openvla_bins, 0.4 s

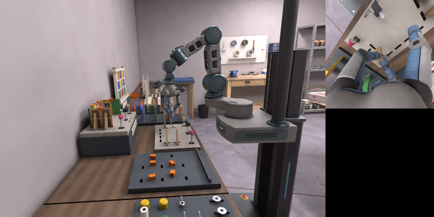R 47 16 1096, 5 97 24, -100 6 -2, 1, tips 0 -9 156, 99 0 155, 0 11 157, -98 0 155. Base. Camera 402, -5 -97 -24

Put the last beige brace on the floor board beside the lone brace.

138 136 160 128 128 128 0 128 128 128 128 128 128 128 128 128 128 128 128 128 128 128
